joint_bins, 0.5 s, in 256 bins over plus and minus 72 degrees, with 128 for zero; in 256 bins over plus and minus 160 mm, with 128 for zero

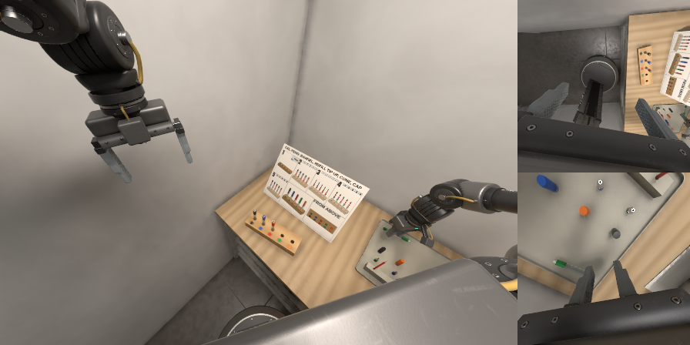R joints 48 87 -90 92 -46 -4 -75, 293 -640 102, 4 0 -100, 19 98 0, 32. L joints 138 18 -110 110 -68 46 -163, 430 119 543, -8 -2 -100, 25 -97 0, 110. Torso joints 896. Base. Camera 128 -20 792, 67 -17 -72, -24 -97 0

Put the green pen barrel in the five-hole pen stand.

114 127 119 96 169 166 67 74 128 128 128 128 128 128 128 255 128 128 128 128
